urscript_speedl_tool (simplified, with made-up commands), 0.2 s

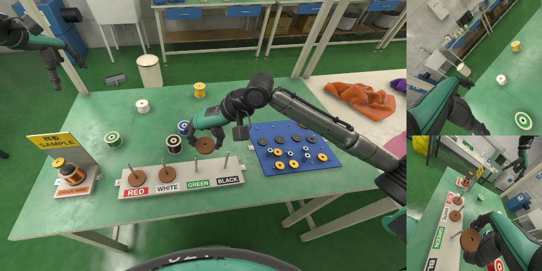R 8 412 305, 0 100 0, -97 0 26, 52, tips 16 13 125, 24 79 126, 6 81 124, -10 43 56, -22 42 51. L -400 302 479, 1 100 1, -16 1 -99, 96, tips 15 12 123, 24 -105 124, 6 -106 125, -10 -40 66, -21 -39 60. Base. Head -8 49. Camera 569, 0 78 63, 100 -1 0

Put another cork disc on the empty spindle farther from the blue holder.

right: speedl(in_tool([0.070, 0.074, 0.075, -0.03, -0.01, -0.12]), a=5)
right: rq_move(157)
right: set_thumb([0.000, 0.000, 0.000])
right: set_index([0.000, 0.000, 0.000])
right: set_middle([0.000, 0.000, 0.000])
right: set_ring([0.000, 0.000, 0.000])
right: set_little([0.000, 0.000, 0.000])
left: speedl(in_tool([0.000, 0.000, 0.000, 0.00, 0.00, 0.00]), a=5)
left: rq_move(0)
left: set_thumb([0.000, 0.000, 0.000])
left: set_index([0.000, 0.000, 0.000])
left: set_middle([0.000, 0.000, 0.000])
left: set_ring([0.000, 0.000, 0.000])
left: set_little([0.000, 0.000, 0.000])
set_base([0.000, 0.000, 0.00])
set_head([0.00, 0.00])
